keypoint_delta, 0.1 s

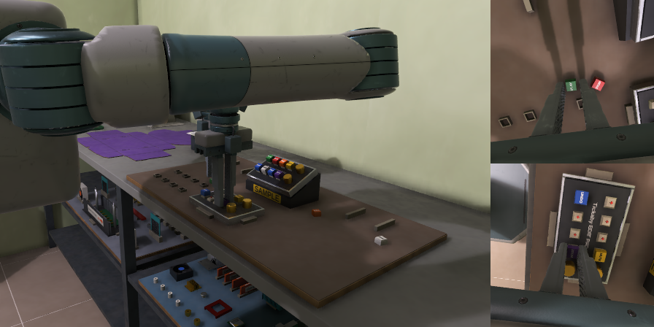R -41 343 881, 1 100 0, 79 -1 62, 18. L -82 354 1106, 0 100 0, 51 0 -86, 25. Base. Camera 397, 1 28 96, 100 -3 0

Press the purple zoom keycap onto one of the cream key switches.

R501513500505499504492499494 L500509501 B500500500
